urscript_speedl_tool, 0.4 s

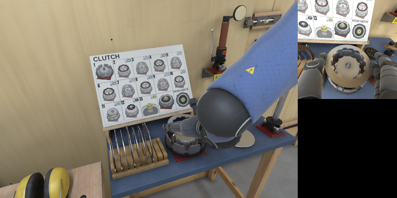R 113 399 500, -13 55 82, 98 -5 19, 137, tips 0 -74 184, 15 91 178, -15 82 181. Base. Camera 535, -3 50 87, 100 6 0

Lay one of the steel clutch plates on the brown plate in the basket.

speedl(in_tool([-0.042, 0.003, 0.032, -0.01, 0.04, -0.03]), a=5)
rq_move(50)
set_thumb([0.000, 0.000, 0.000])
set_index([0.000, 0.000, 0.000])
set_middle([0.000, 0.000, 0.000])
set_base([0.000, 0.000, 0.000])
